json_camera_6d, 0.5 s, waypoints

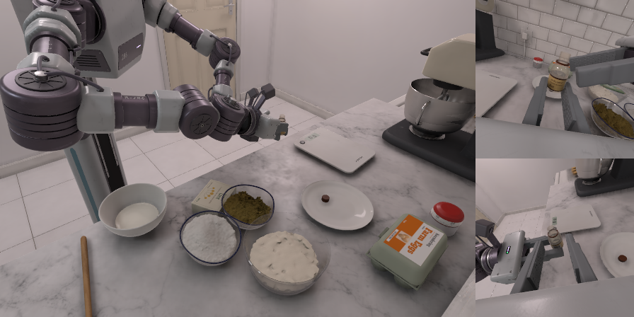R 106 -91 768, 61 -5 79, 74 40 -54, 39. L 126 -65 793, 74 40 -54, -67 43 -61, 25. Camera 542, 1 -81 -58
{"right": {"position": [0.106, -0.091, 0.768], "rotation": [0.296, -0.914, -0.277, 0.739, 0.403, -0.540], "gripper": 0.039}, "left": {"position": [0.126, -0.065, 0.793], "rotation": [0.013, -0.809, -0.588, -0.669, 0.430, -0.606], "gripper": 0.025}}

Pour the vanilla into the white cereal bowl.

{"right": {"position": [0.126, -0.092, 0.791], "rotation": [0.295, -0.915, -0.277, 0.739, 0.402, -0.541], "gripper": 0.039}, "left": {"position": [0.126, -0.065, 0.793], "rotation": [0.012, -0.809, -0.588, -0.670, 0.430, -0.606], "gripper": 0.020}}
